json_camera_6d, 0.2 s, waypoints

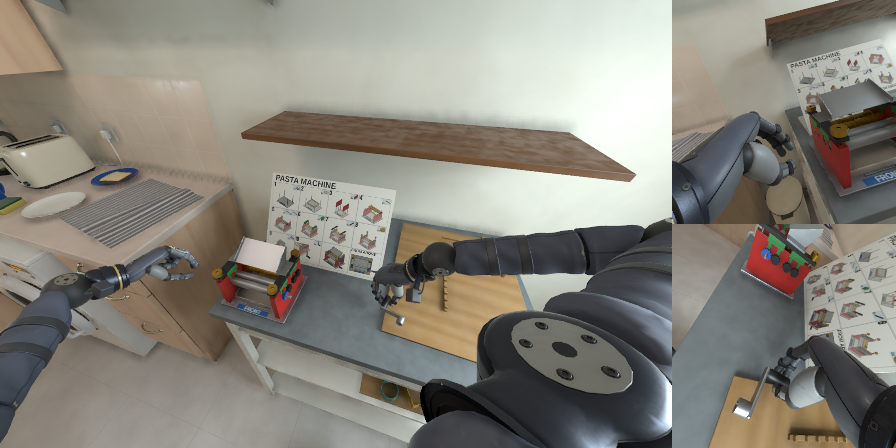R 141 212 636, 6 82 57, -81 -29 50, 12, tips 15 32 124, 24 59 126, 7 60 125, -10 41 56, -22 41 51. L -408 127 636, 54 43 72, -19 90 -39, 11, tips 15 -31 124, 24 -58 125, 6 -57 126, -10 -40 66, -22 -39 59. Base. Head -33 39. Camera 617, 0 -78 -63
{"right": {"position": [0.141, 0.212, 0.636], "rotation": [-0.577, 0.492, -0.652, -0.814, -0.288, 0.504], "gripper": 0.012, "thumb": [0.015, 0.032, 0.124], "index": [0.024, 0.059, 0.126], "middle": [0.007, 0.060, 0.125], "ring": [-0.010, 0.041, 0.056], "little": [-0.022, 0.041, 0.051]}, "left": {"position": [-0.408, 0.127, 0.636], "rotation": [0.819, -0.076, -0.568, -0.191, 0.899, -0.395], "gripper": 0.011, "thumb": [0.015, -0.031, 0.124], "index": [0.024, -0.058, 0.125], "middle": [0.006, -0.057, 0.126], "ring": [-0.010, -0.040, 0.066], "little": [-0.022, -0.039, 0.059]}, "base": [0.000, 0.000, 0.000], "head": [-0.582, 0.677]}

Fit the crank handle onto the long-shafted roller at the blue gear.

{"right": {"position": [0.110, 0.200, 0.641], "rotation": [-0.754, 0.381, -0.536, -0.655, -0.359, 0.665], "gripper": 0.000, "thumb": [0.017, 0.055, 0.116], "index": [0.022, 0.047, 0.121], "middle": [0.006, 0.049, 0.120], "ring": [-0.010, 0.042, 0.056], "little": [-0.021, 0.041, 0.051]}, "left": {"position": [-0.378, 0.156, 0.659], "rotation": [0.773, -0.260, -0.578, -0.040, 0.890, -0.453], "gripper": 0.003, "thumb": [0.015, -0.034, 0.125], "index": [0.024, -0.053, 0.125], "middle": [0.006, -0.051, 0.126], "ring": [-0.010, -0.040, 0.066], "little": [-0.021, -0.039, 0.059]}, "base": [0.000, 0.000, 0.000], "head": [-0.580, 0.677]}
